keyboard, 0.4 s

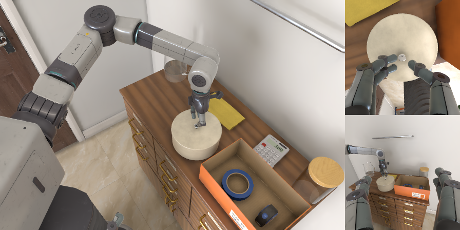R -62 521 101, 64 7 77, 77 -1 -64, 126, tips 0 -75 146, 12 74 147, -12 74 147. L 81 780 590, 0 100 1, 21 1 -98, 21, tips 0 20 144, 12 -18 145, -12 -18 145. Camera 924, -2 79 62, 100 2 0

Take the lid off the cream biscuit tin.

L> a1 f8 z8
